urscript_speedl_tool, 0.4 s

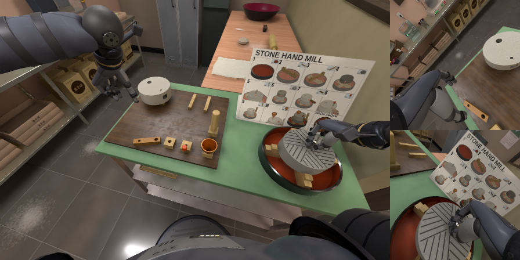R 401 411 265, -4 100 1, 0 -1 100, 3, tips 13 35 124, 23 48 124, 6 57 125, -10 43 56, -22 42 51. L -237 313 390, 19 98 -9, 88 -21 -43, 75, tips 15 -2 124, 23 -92 126, 6 -92 125, -10 -40 66, -22 -39 59. Base. Head -7 52. Camera 529, 0 78 62, 100 0 0

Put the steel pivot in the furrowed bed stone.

speedl(in_tool([0.004, 0.000, -0.093, 0.01, -0.08, 0.00]), a=5) # right
rq_move(176) # right
set_thumb([0.002, -0.034, 0.000]) # right
set_index([0.004, 0.054, 0.001]) # right
set_middle([0.000, 0.036, 0.001]) # right
set_ring([0.003, -0.011, 0.011]) # right
set_little([0.001, -0.007, 0.008]) # right
speedl(in_tool([0.000, 0.000, 0.000, 0.00, 0.00, 0.00]), a=5) # left
rq_move(56) # left
set_thumb([0.000, 0.000, 0.000]) # left
set_index([0.000, 0.000, 0.000]) # left
set_middle([0.000, 0.000, 0.000]) # left
set_ring([0.000, 0.000, 0.000]) # left
set_little([0.000, 0.000, 0.000]) # left
set_base([0.000, 0.000, 0.000])
set_head([0.00, 0.00])
